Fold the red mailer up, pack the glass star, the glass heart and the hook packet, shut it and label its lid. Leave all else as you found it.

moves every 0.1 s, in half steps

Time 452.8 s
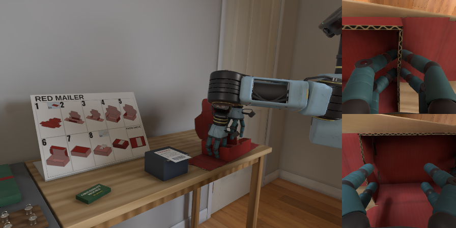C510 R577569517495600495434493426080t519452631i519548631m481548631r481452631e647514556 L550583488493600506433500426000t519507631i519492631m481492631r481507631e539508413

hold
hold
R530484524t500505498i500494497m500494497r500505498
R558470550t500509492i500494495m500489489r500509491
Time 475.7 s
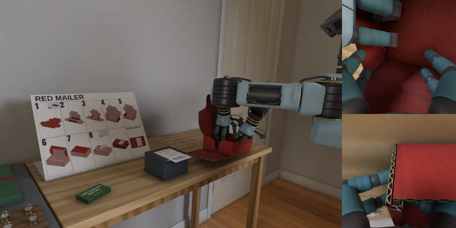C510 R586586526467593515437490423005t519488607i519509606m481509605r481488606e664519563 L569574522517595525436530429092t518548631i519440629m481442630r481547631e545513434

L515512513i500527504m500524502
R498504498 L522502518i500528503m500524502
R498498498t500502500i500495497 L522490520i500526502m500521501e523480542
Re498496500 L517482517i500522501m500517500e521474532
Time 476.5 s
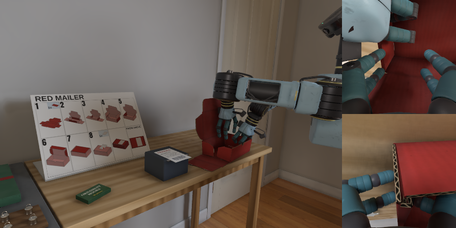C510 R586586526467593516437490423005t519488607i519509607m481510607r481489606e663519563 L572567525514597521435525428063t518548631i519470632m481464632r481547631e547507439

R506498506 L446458428495500508500i500483499
R513500511t500501500r500504499 L437470413491500509500e472474432
R517500517i500496497 L440482408491500509500i500492499
R520500518r500503499 L450488408489500507500
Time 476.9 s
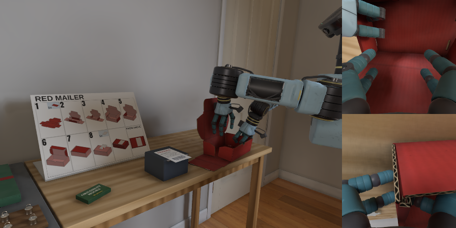C510 R588586527467593516437490423005t519488607i519509607m481510607r481489607e665519563 L563561513509598518434520427078t518548631i519454631m481453631r481548631e543503428

R520500518m500497497 L455492409488500505500i500500499m500501500r500499500
R513500515t500500499i500498498m500498498r500501499 L456498401t500496499i500504499m500504499r500496499
Rt500499500i500501500m500501500r500500499 L455504387496500498500t500496500i500505498m500504498r500495498
R504500504500500498500t500498500i500502500m500502500r500498500 L452512375504500494500t500496498i500506494m500505496r500494495e487512369
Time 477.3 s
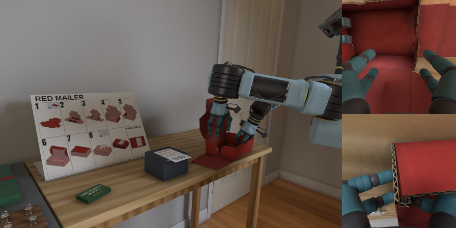C510 R590586530467593516437490423007t519487607i519510607m481511607r481489607e669518564 L555560497507599514434515426074t518545631i519455630m481456631r481545630e540503414

R504498500498500494500t500498500 L447520370509500487500t500494492i500506491m500506491r500494491
R506490500495502484500t500498500i500502500m500502500r500498500 L436534381513500481500t500494491i500505491m500505491r500495491
R508478499492504473500m500501500 L424552398514500477500t500494490i500507491m500506490r500494491
R512468499489504461500t500489503i500513503m500512503r500488503 L419574420514500479500t500488487i500506493m500507492r500494493
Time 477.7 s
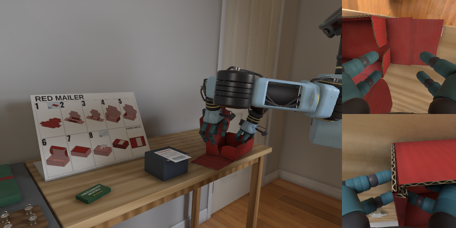C510 R591585530473595514436493424011t519485607i519512607m481513607r481487607e668517564 L546565478516597521436526428060t518538622i519463621m481462622r481538621e540508390

R514464499488504455500t500481511i500521512m500520512r500480513 L423592440513500483500t500494494i500506494m500506494r500494494
R516472499488502455500t500490503i500513503m500512503r500488504 L445582460509500489500t500493494i500506494m500507494r500493494
R516484503489502461500t500487509i500516510m500516510r500484511e459482489 L470552478506500494500t500497497i500506495m500506495r500494495
R512494505490500471500t500492504i500510505m500510505r500490505e469490490 L489522491t500497499i500503500m500503500r500497500
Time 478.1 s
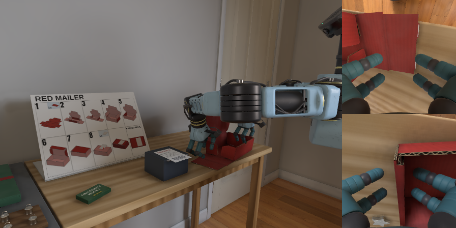C510 R593580530498600508434504425041t519471614i519528614m481529614r481472615e661514563 L535578470524593527438536430043t519529614i519470614m481470614r481530614e542514383

R508498503t500485514i500517516m500516516r500483516 Lt500492496i500510497m500510497r500490497
R506500502497500492500t500472513i500528513m500528513r500472513 Lt500497499i500504499m500504499r500496499
Rt500472510i500529510m500529510r500471510 Lt500495497i500509495m500509495r500491495
Lt500504501i500496499m500496499r500504499
